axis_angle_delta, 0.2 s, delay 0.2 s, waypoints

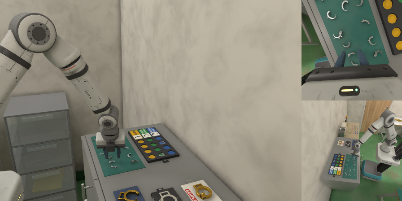R 482 309 33, 5 34 -94, 99 -11 1, 39. Base. Camera 449 -590 599, 20 92 -34, 98 -20 2

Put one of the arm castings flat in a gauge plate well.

position: -0.1 0.0 -0.5; rotation: -0.50 0.75 0.43 0.2
base: 0.0 0.0 0.0
